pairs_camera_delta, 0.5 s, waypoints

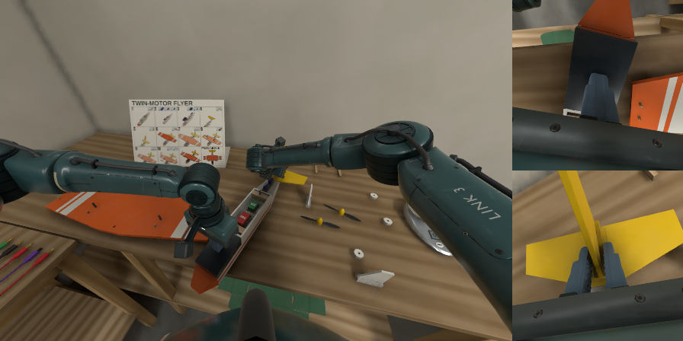R 81 -1 678, 37 14 92, 86 32 -40, 16. L -96 188 440, 1 79 62, -86 -31 40, 0. Base. Head 0 38. Camera 494, 0 -79 -61

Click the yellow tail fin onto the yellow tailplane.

R: position x=+0 y=-1 z=-2 rotation rx=-0.5 ry=+0.0 rz=+0.0 grip=+5 | L: position x=+0 y=+7 z=+5 grip=+1 | base forward=+0 left=+0 turn_left=+0.0
